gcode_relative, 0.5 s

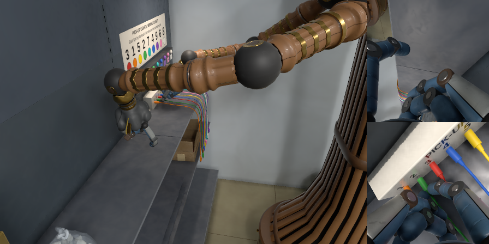R 879 -129 1029, 56 1 -83, -83 -3 -56, 0, tips 0 27 137, 10 3 178, 0 -24 93, -10 2 178. L 793 375 1105, 0 -40 -92, 52 78 -34, 0, tips 0 -30 135, 55 0 179, 0 25 84, -54 0 179. Base. Camera 399 1190 1641, 24 -84 -48, -97 -24 -5

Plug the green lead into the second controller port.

G4 P0
